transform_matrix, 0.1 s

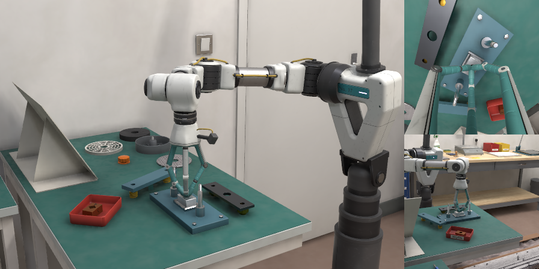R 668 -76 52, 0 0 -100, 100 -7 0, 0, tips 0 -6 196, 4 2 195, -5 2 195. Camera 1344 970 607, -55 -78 -30, -82 57 -1
matrix: 0.068 0.998 0.003 0.668 0.998 -0.068 0.001 -0.076 0.001 0.003 -1.000 0.052; gripper: 0.000; thumb: 0.000 -0.006 0.196; index: 0.004 0.002 0.195; middle: -0.005 0.002 0.195

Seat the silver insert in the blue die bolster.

matrix: 0.068 0.998 0.003 0.668 0.998 -0.068 0.001 -0.077 0.001 0.003 -1.000 0.044; gripper: 0.017; thumb: 0.000 -0.015 0.200; index: 0.012 0.007 0.200; middle: -0.013 0.008 0.200
